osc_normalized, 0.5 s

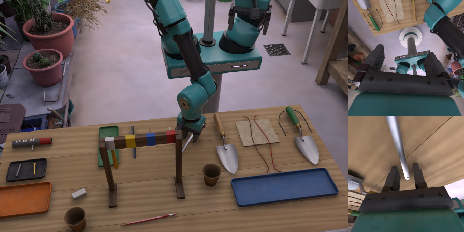R 625 -221 832, 0 0 -100, -59 -81 0, 33. L 579 -39 1252, 0 0 -100, -43 -90 0, 94. Camera 1489 -413 1784, -71 11 -69, 16 99 -1

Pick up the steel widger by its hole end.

[0.000, 0.000, -0.012, 0.000, 0.000, 0.000, 0.99, 0.000, 0.000, 0.000, 0.000, 0.000, 0.000, -1.00]
